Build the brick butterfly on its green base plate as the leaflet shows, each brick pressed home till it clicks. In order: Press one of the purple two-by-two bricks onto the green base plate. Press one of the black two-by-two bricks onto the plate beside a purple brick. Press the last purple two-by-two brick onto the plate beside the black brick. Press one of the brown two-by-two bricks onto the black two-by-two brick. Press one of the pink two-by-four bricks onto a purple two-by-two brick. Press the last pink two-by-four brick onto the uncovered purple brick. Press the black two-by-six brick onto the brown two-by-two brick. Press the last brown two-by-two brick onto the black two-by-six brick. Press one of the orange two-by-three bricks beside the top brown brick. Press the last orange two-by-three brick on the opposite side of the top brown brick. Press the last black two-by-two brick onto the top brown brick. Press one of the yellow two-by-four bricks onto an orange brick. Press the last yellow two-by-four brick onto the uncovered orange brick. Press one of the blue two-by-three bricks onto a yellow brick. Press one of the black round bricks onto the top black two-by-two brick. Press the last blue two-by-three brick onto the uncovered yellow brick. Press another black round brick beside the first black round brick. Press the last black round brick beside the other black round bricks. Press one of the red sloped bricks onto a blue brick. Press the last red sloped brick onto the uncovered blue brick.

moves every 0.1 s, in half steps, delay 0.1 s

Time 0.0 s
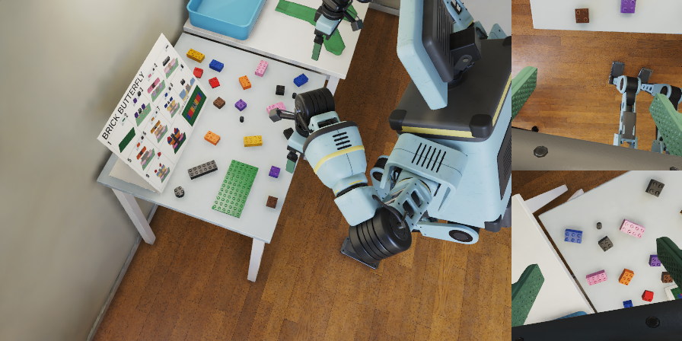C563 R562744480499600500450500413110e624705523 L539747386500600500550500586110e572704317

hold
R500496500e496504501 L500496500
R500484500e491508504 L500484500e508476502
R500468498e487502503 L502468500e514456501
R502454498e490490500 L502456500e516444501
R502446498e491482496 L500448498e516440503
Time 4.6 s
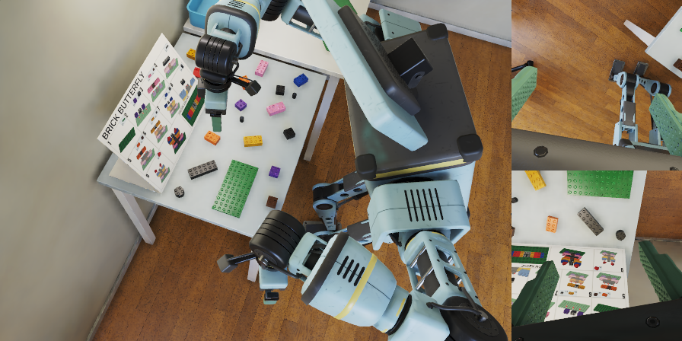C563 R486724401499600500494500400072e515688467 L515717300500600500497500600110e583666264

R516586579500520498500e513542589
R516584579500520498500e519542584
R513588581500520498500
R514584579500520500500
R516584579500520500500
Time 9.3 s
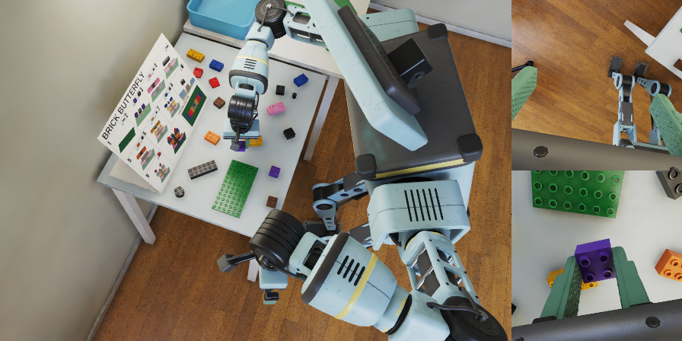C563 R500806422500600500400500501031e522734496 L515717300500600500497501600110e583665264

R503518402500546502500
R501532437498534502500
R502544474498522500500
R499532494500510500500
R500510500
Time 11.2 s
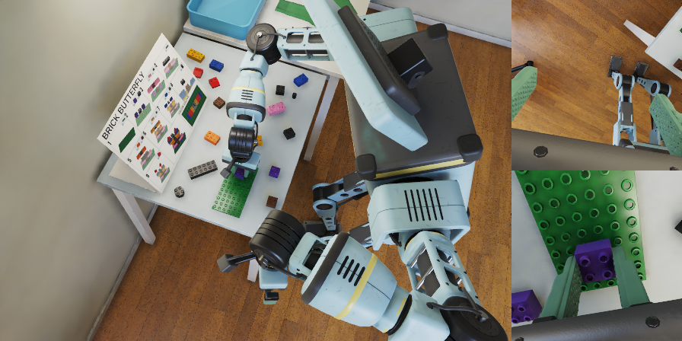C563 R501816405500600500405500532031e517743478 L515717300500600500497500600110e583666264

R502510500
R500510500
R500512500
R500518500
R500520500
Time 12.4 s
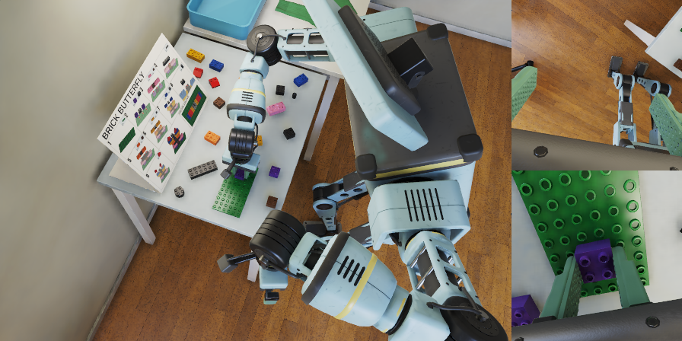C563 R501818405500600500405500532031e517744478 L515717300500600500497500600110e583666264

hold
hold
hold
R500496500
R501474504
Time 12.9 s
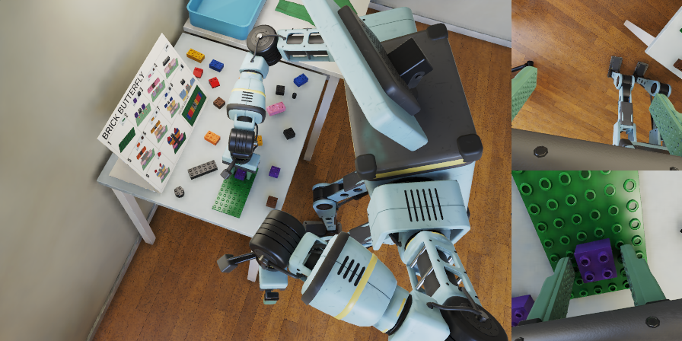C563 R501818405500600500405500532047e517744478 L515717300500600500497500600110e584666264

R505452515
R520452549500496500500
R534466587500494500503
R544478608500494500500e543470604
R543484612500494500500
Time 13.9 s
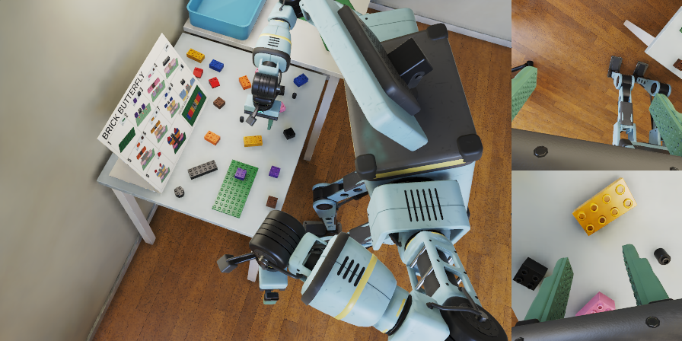C563 R517806446500600500403500523050e539732517 L515717300500600500497500600110e583666264

R544500610500494498500
R544502610502492498500
R544504610502492500500
R544508610500494500500
R543514605500494498500
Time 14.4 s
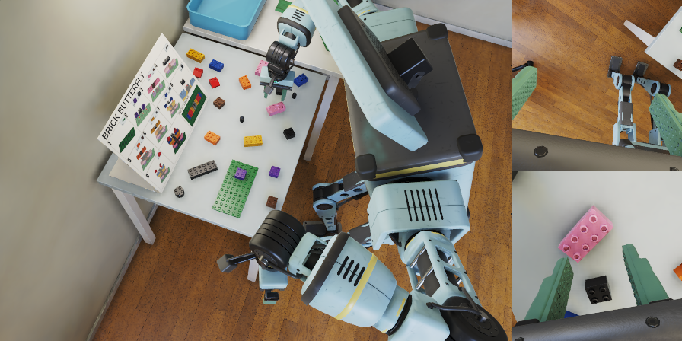C563 R530806479500600500401500516050e571725535 L515717300500600500497500600110e583666264

R532524581500494500500
R520530551500496500500
R509520524
hold
R500500500
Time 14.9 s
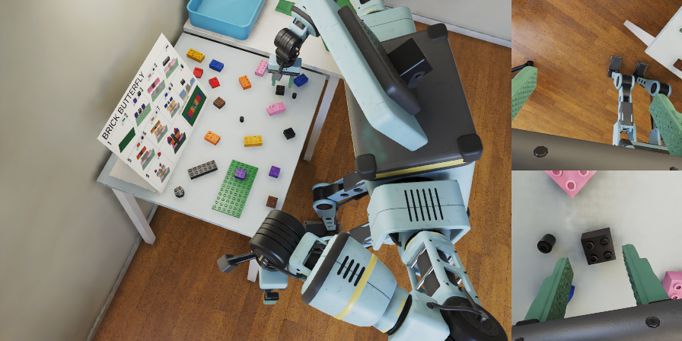C563 R536812495500600500401500512050e588720538 L515717300500600500497500600110e583666264

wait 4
R498500498
hold
hold
hold
R500508500
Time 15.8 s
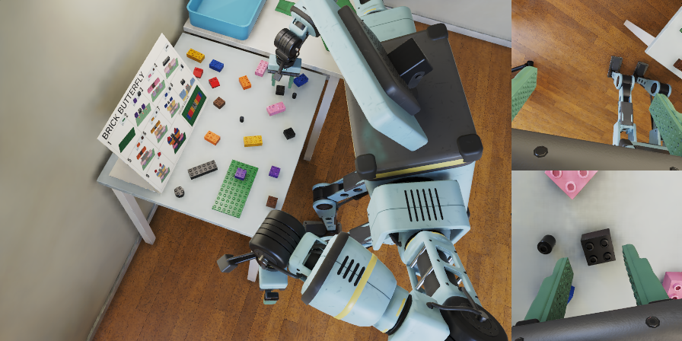C563 R536812494500600500401500512050e588720538 L515717300500600500497500600110e583666264

R500518502
R500528502500498500500
R500534502
R500530500
R500522502500500500468
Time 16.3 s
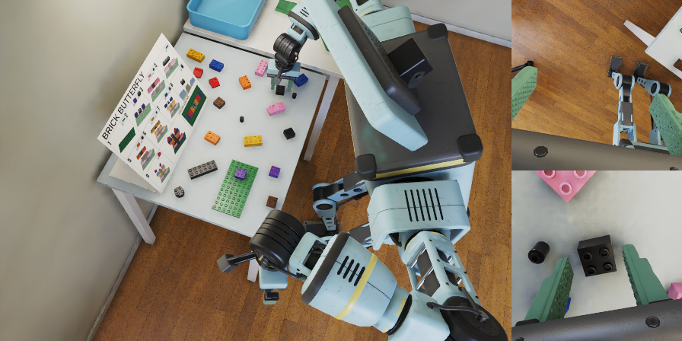C563 R536818495500600500401500511050e585721538 L515717300500600500497500600110e583666264

R500512500
hold
hold
R500496500
R497474495
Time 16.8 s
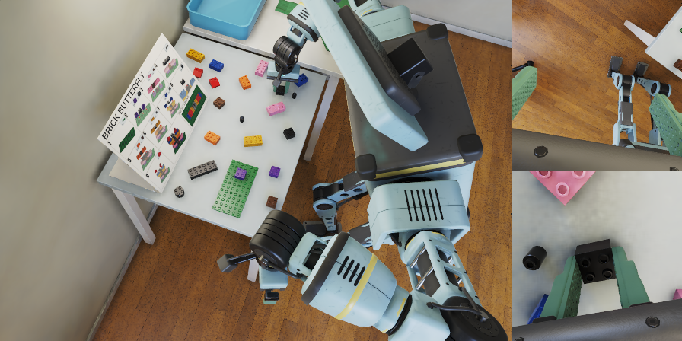C563 R536820495500600500401500511031e584722537 L515717300500600500497500600110e583666264

R492454482
R477454444500504500500
R465466408500506500500e421520487
R458478393500506498500
R454482390500506500500
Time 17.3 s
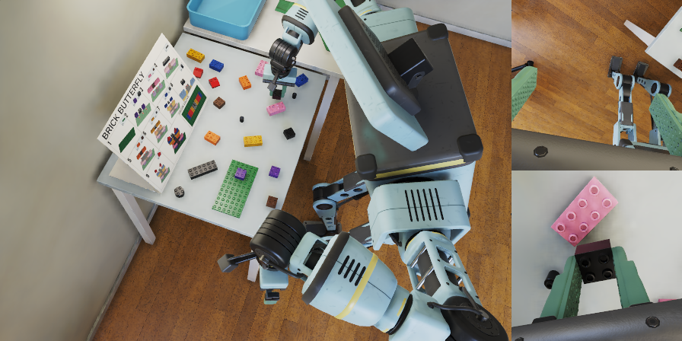C563 R530810480500600500401500514031e577724536 L515717300500600500497500600110e583666264

R459488387500506500500
R457490388500506500500
R457490388500508500500
R457492388500508500500e395518420
R457494388500506502500e403514411
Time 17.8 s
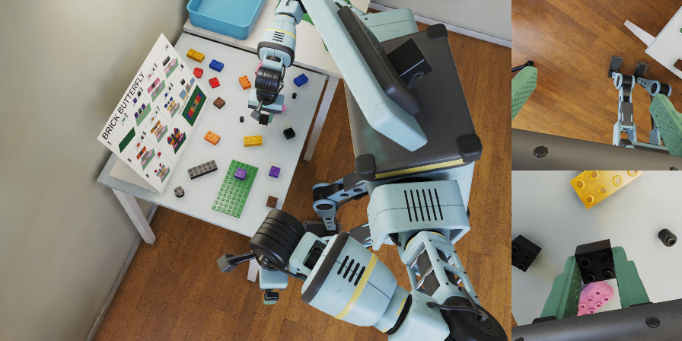C563 R519807450501600500402501521031e545731522 L515717300500600499497501600110e583666264

R457494388500506502500e414516408
R457498386498506500500e425518404
R457498388498506500500e434516398
R457500388500506502500e445514396
R457502388500506502500e454514392
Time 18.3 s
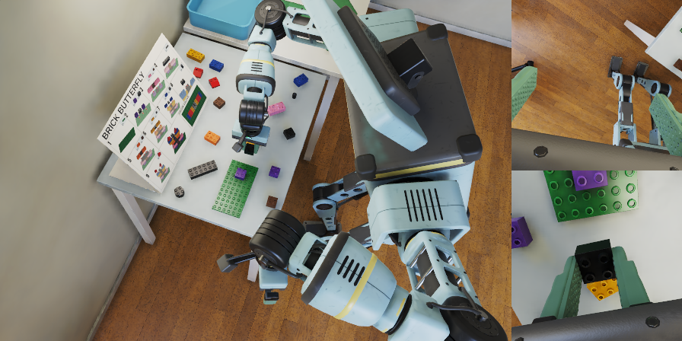C563 R507806419501600500404501527031e522735496 L515717300500600499497501600110e583666264

R457508388500506502500e462514391
R461516395500506502500
R473532429
R485542466498502502500
R495534493498502500500
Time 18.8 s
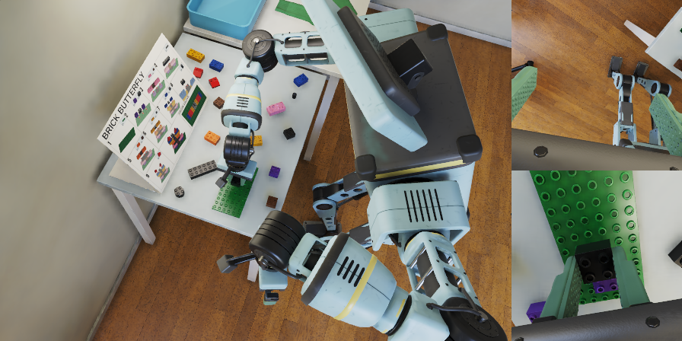C563 R497811394500600501405500531031e513740468 L515717299500600500497500600110e583666264

hold
hold
R500500500
hold
R500506500
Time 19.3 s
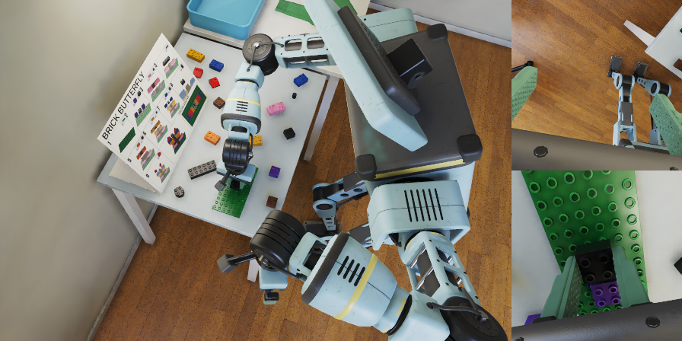C563 R497814393500600500405500532031e514742467 L515717300500600500497500600110e583666264

R498512500
R498514500
R500512500
R500508498
R500508498
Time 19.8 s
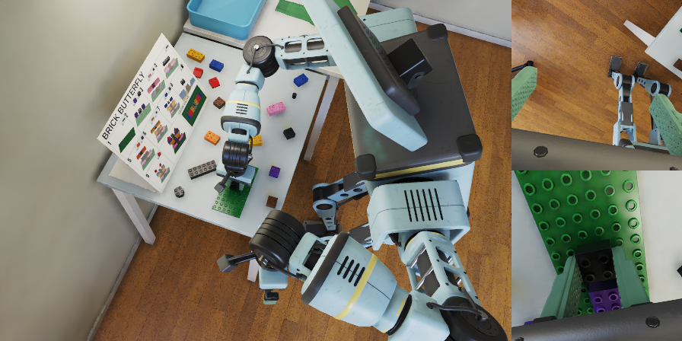C563 R497817393500600500405500532031e514744466 L515717300500600500497500600110e583666264

R500510500
R502514502
R502520502
R503526505
hold
hold
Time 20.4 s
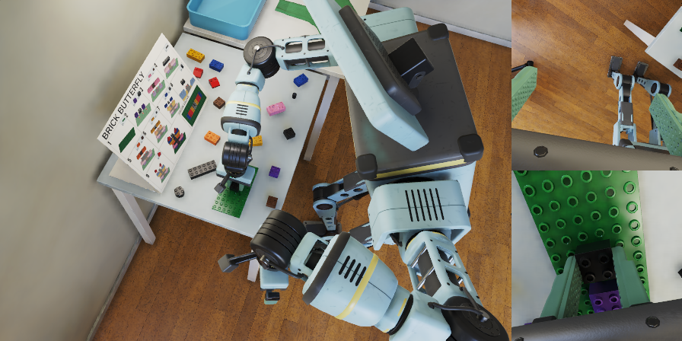C563 R497817393501600500405501532031e514744466 L515717300500600500497500600110e583666264

R502510502
R500496500
R500492500
R500490500
R502498500
R500506500
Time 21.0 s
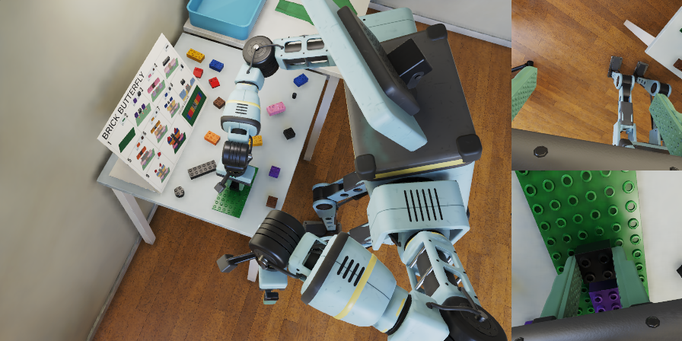C563 R497816393500600500405500532031e514744466 L515717300500600500497500600110e583666264

R500510500
R500508500
R502510502
R502516502
R502522502
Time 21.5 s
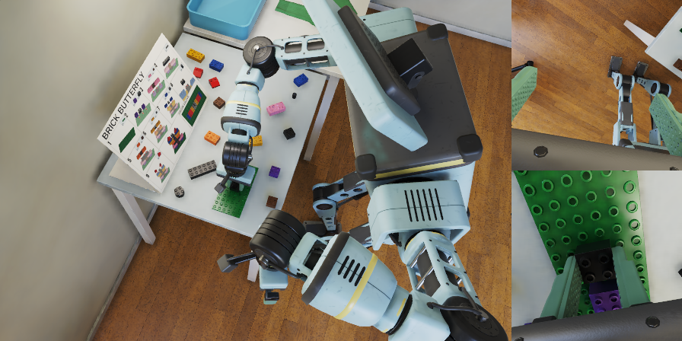C563 R497817393500600500405500532031e514744466 L515717300500600500497500600110e583666264

R501526504
R503528505
hold
hold
R502510502
R500496500
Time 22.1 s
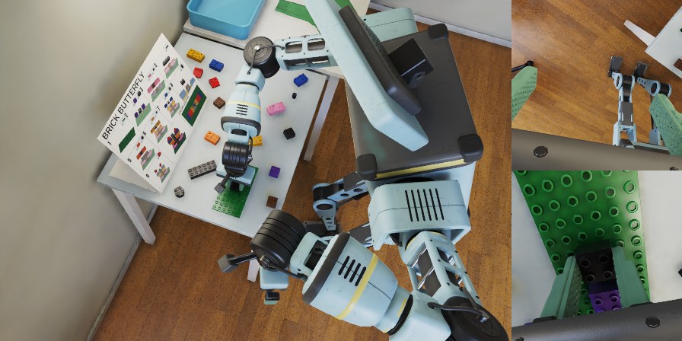C563 R497817393501600500405501532031e514744466 L515717300500600500497500600110e583666264

R500492500
R500490500
R502498500
R500506500
R500510502
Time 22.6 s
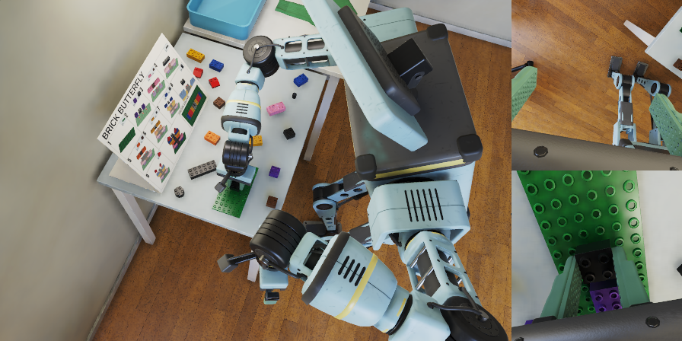C563 R497816393500600500405500532031e514744466 L515717300500600500497500600110e584666264

R500510500
R502512500
R502514500
R502518502
R503522503
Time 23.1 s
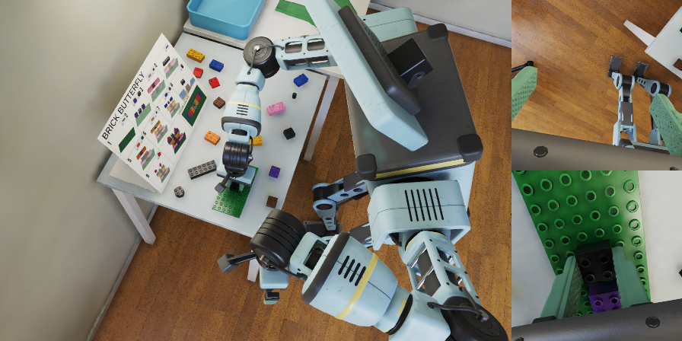C563 R497818393500600500405500532031e515745466 L515717300500600500497500600110e583666264

hold
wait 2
R502510500
R500502500
hold
R500500500502500500516
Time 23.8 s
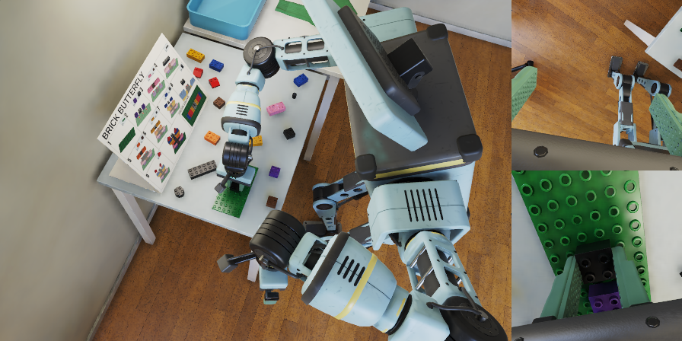C563 R497818393500600500405500532031e515745466 L515717300500600500497500600110e583666264

hold
hold
hold
R500496500
R500478500
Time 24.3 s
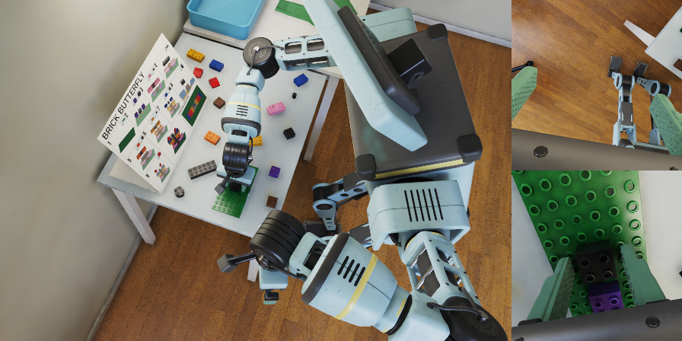C563 R497818393500600500405500532047e515745466 L515717300500600500497500600110e584666264

R506458501
R535452516
R567458531500500500503e502476548
R587472542
R593484543
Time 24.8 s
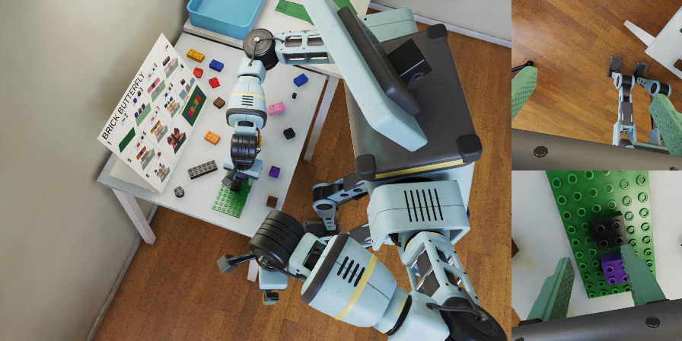C563 R504809397500600500405500532049e514740472 L515717300500600500497500600110e583666264

R595498543
R589508542
R565522531
R539530517
R517522508
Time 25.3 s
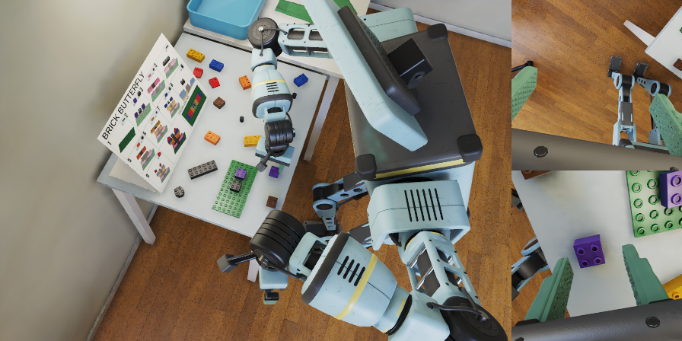C563 R527809407499600500405499532050e518743483 L515717300500600500497500600110e583666264

R504508501
hold
hold
R502508500
R502518502
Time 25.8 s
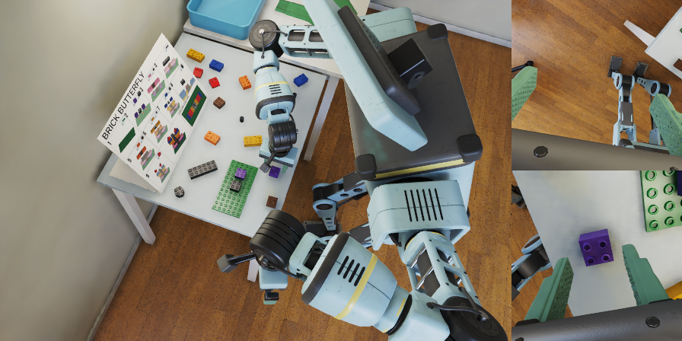C563 R529812408500600500405500532050e519744483 L515717300500600500497500600110e583666264

R502528502
R500532502
R500530500
R502522500e502506498
R500512500
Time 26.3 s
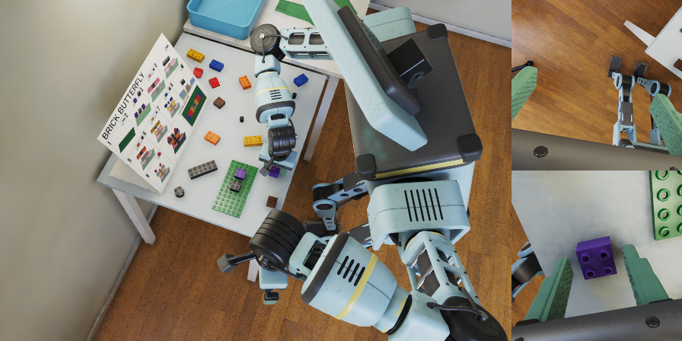C563 R530819409500600500405500532050e520748483 L515717300500600500497500600110e583666264

hold
hold
R502500500498500500468
hold
R500500500500500500500
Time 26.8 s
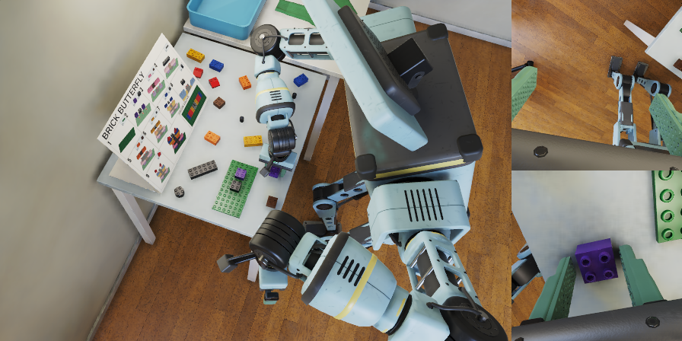C563 R530820409500600500405500532037e521748483 L515717300500600500497500600110e583666264

hold
R498496500
R498476500
R493456494
R466450476
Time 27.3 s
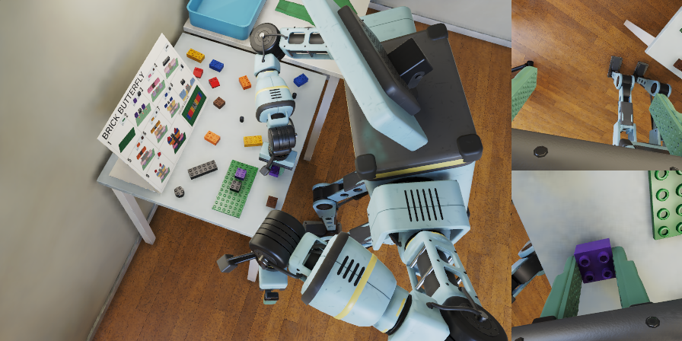C563 R530818409500600500405500532031e520747483 L515717300500600500497500600110e583666264

R440454456
R422464444
R417476439
R414486436e479482436
R414492436
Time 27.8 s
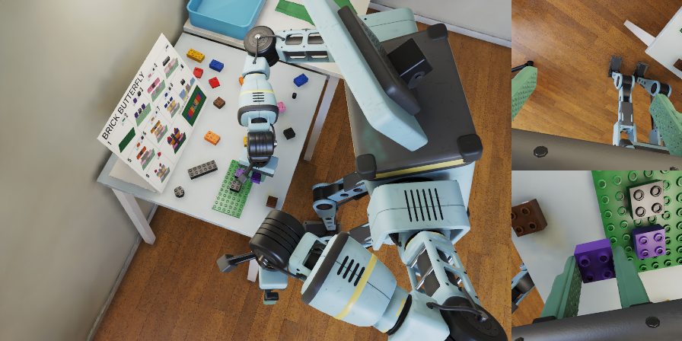C563 R512807395501600500405500532031e515741473 L515717300500600500497500600110e583665264

R415504439
R424516445
R452534465
R481544486
R496534499
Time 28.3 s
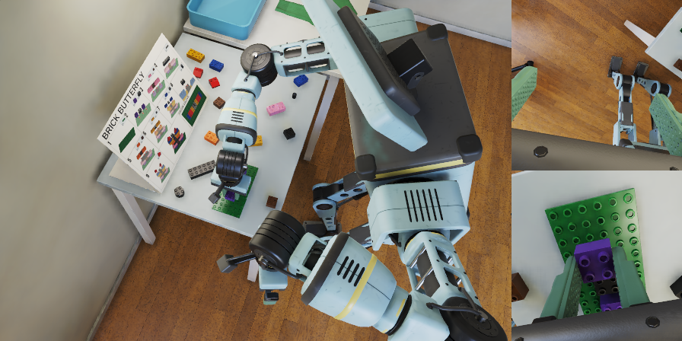C563 R494810382501600500405501532031e512741455 L515717299500600500497500600110e583666264

hold
hold
hold
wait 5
R502508502
R502514502
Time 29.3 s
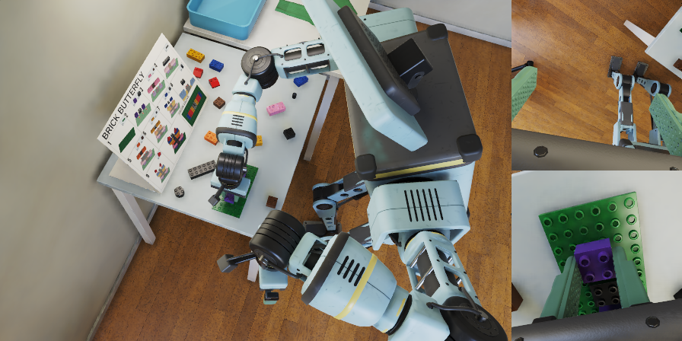C563 R493814382500600500405500532031e513743455 L515717300500600500497500600110e583666264

R500516502
R500512500
R500508500
R500508500
R500510500
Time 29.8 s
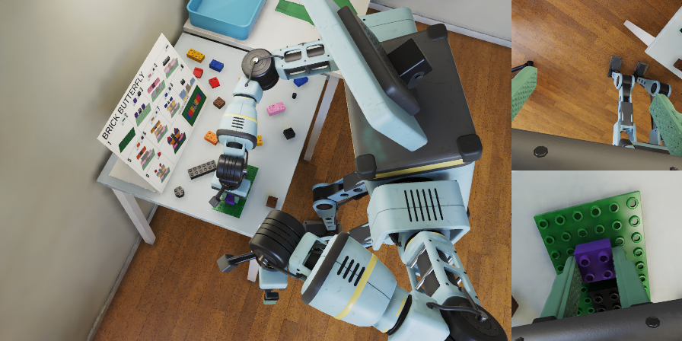C563 R493817382500600500405500532031e514745455 L515717300500600500497500600110e583666264

R500516500
R502522502
R501526504
R501528504
hold
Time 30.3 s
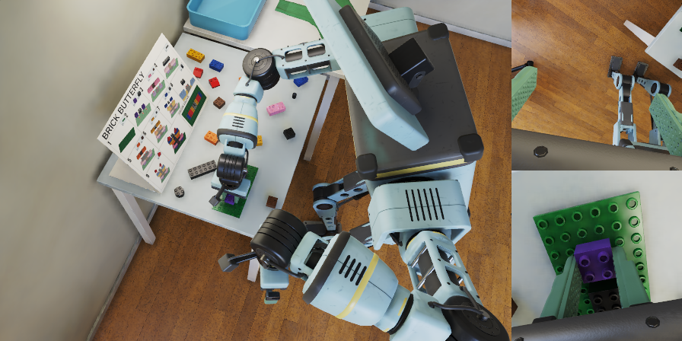C563 R493818382500600499405500532031e514745455 L515717300500600500497500600110e583666264

hold
R502510502
R502496500
R500492500
R498490498
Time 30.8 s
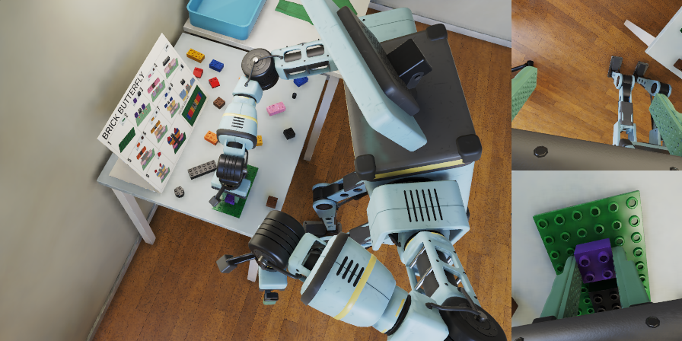C563 R493817382500600500405500532031e514745455 L514717300501600500497500600110e583666264

R500498498
R500506500
R500510500
R500508500
R500510500
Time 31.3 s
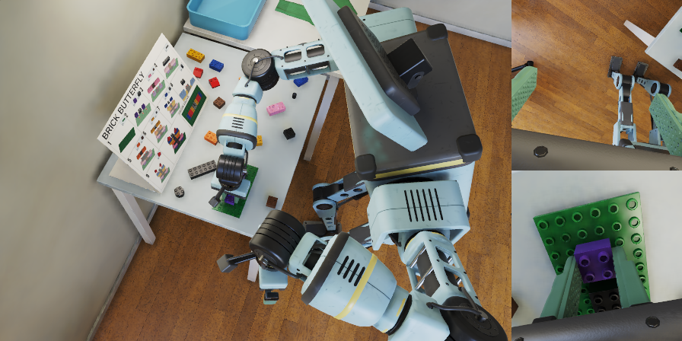C563 R493818382500600500405500532031e514745454 L515717300500600500497500600110e583666264

R502514502
R502518502
R501522504
R501518504500500498500
hold
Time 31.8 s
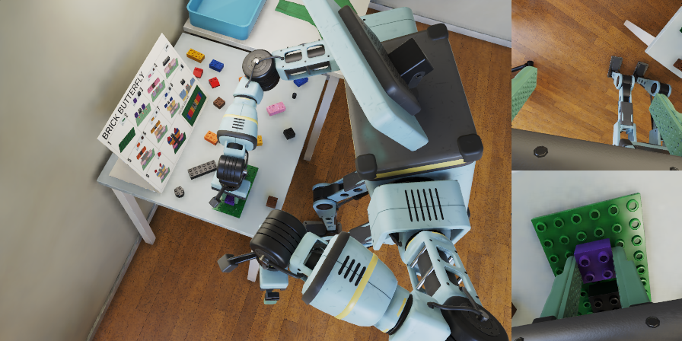C563 R493819382500600499405500532031e514745454 L515717300500600500497500600110e583666264

hold
R502510502
R502502500
hold
R502500500502500500516
hold
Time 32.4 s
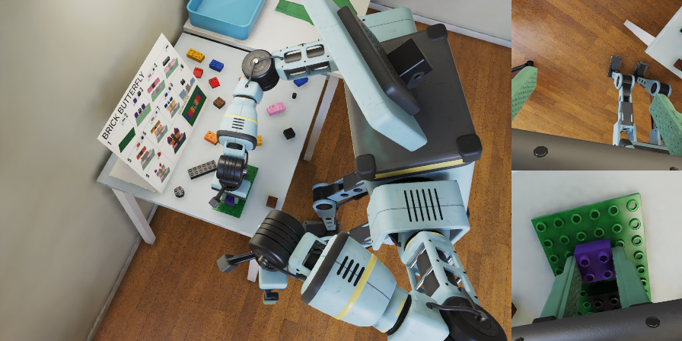C563 R493819382500600499405500532031e514745455 L515717300500600500497500600110e583666264

hold
hold
R500498500
R500478500
R504458499
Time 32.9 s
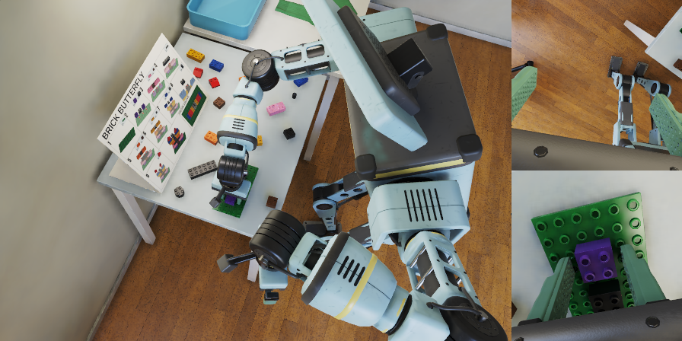C563 R494818382500600500405500532047e514745454 L515717300500600500497500600110e583666264

R533452499
R568458498500496498503
R589472497
R597484497500496500500
R599498495500496500500
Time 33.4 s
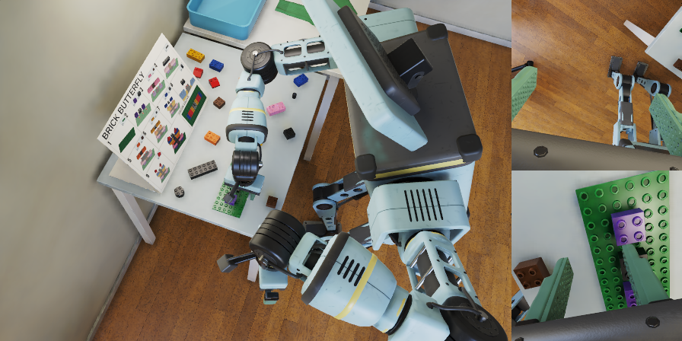C563 R506808382500600500405500530050e513741458 L515717300500600500497500600110e583666264

R593508496500496500500e504510491
R568520496500496498500
R539528498
R516522499
hold
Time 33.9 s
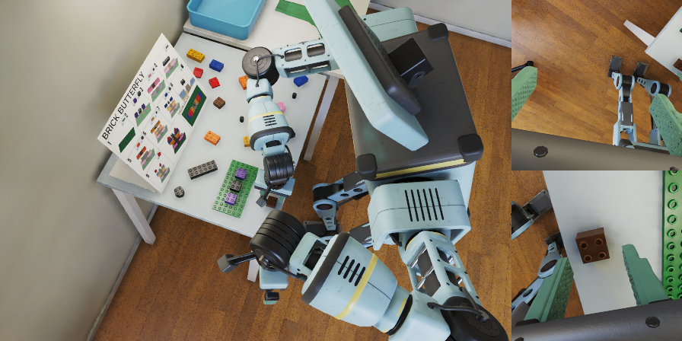C563 R527811381500600500404500527050e514745456 L515717300500600500497500600110e583665264

hold
hold
R500508500500498500500
R500518502
R502528502
R500532502
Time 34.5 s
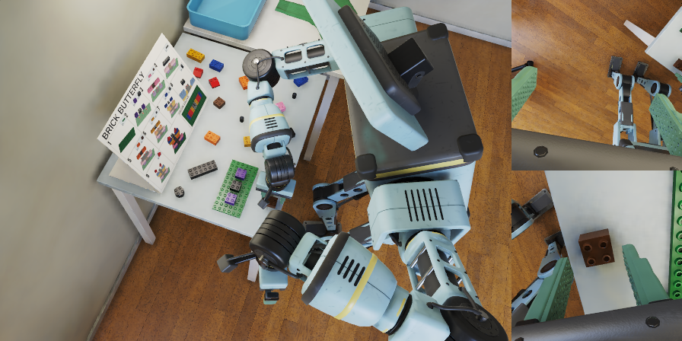C563 R527814381500600500403500526050e514746456 L515717300500600500497500600110e583665264

R500528500
R502522500
R500512500
hold
hold
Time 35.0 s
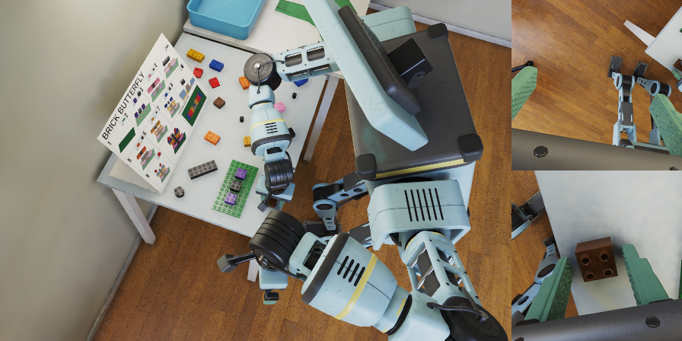C563 R527820381500600500403500526050e516750456 L515717300500600500497500600110e583665264

R500500500500500500468
hold
hold
hold
R500496500
